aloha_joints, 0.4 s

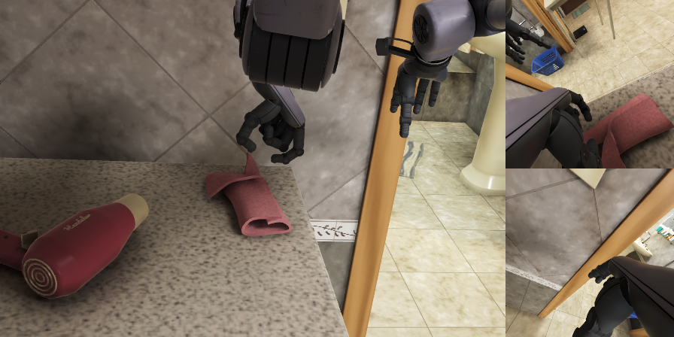R joints 38 -20 33 148 39 -153, 620 57 106, 0 0 -100, 100 0 0, 96, tips 15 -12 123, 26 105 124, 5 106 125, -16 106 122, -40 102 103. L joints 16 3 72 15 -82 -66, 462 288 69, -18 36 -91, -40 82 40, 17, tips 15 -24 108, 23 -68 110, 5 -44 74, -11 -40 66, -27 -38 59. Torso joints 705. Camera -462 206 506, 89 9 -44, 14 -99 8
[0.272, 0.055, 1.261, 0.262, -1.437, -1.151, 0.17, 0.015, -0.024, 0.108, 0.023, -0.068, 0.110, 0.005, -0.044, 0.074, -0.011, -0.040, 0.066, -0.027, -0.038, 0.059, 0.670, -0.344, 0.578, 2.579, 0.683, -2.679, 1.00, 0.015, -0.012, 0.123, 0.026, 0.105, 0.124, 0.005, 0.106, 0.125, -0.016, 0.106, 0.122, -0.040, 0.102, 0.103, 0.705]

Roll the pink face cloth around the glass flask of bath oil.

[0.262, 0.199, 1.299, 0.594, -1.402, -1.202, 0.18, 0.015, -0.024, 0.108, 0.022, -0.068, 0.110, 0.005, -0.043, 0.074, -0.011, -0.040, 0.066, -0.027, -0.038, 0.059, 0.666, -0.343, 0.585, 2.581, 0.686, -2.683, 1.00, 0.015, -0.012, 0.123, 0.026, 0.105, 0.124, 0.005, 0.106, 0.125, -0.016, 0.106, 0.122, -0.040, 0.102, 0.103, 0.705]
